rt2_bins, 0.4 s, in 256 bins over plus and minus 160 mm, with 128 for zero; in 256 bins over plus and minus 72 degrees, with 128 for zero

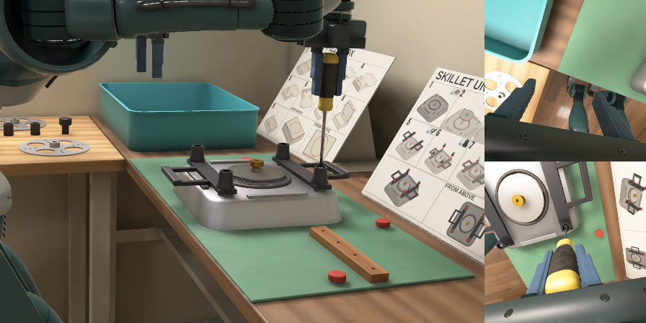R 540 -177 1043, 0 0 -100, 97 -23 0, 29. L 401 296 1011, 1 -1 -100, 0 -100 1, 80. Base. Camera -233 -1226 1241, 49 84 -25, 87 -49 6

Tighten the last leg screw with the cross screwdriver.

0 128 127 128 128 128 218 255 128 128 128 128 128 128 69 128 128 128
